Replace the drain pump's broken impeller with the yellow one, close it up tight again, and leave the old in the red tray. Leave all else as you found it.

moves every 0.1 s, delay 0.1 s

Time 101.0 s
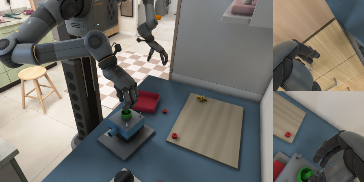C534 R498600385500600500578499437026t517525623i525568625m506568624r486568621e390568413 L538633540500600500410500543096t517513622i529394623m506393625r482393621e517537626

R499519499t501509499i500495499m500498500
R500515500500500500500t500501500i500499500m500499500
R499509500t500508498i500494499m500497499
Rt499497501i500502500m500500501
R500500500m500501500
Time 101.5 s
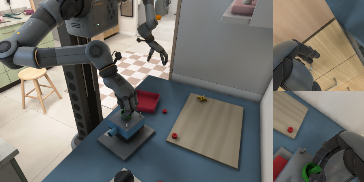C534 R497608384500600500578501437016t517532622i525563624m506566624r486567621e389570414 L538633540499600500410499543096t517513622i529394623m506393625r482393621e517537626

Ri500503501
Rt500501501i500499501m500497500r500497500
Rt500505500i500496500m500495500r500495500
Rt500506500i499494500
Rt500506500i499494500m500495500r500495500
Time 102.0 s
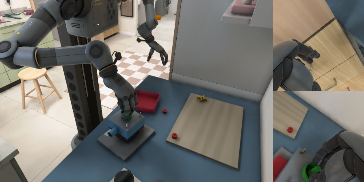C534 R498608384500600500578500437016t517531624i525564625m506563624r486564621e390570414 L538633540500600500410500543096t517513622i529394623m506393625r482393621e517537626

Rt500505500i500495500m500495500r500495500
Rt500505500i499494500m500495500r500495500
Ri499494500m500495500r500495500
Rt500500499i500499499m500495500r500495500
Rt501503499i500497499m500500499r501494500
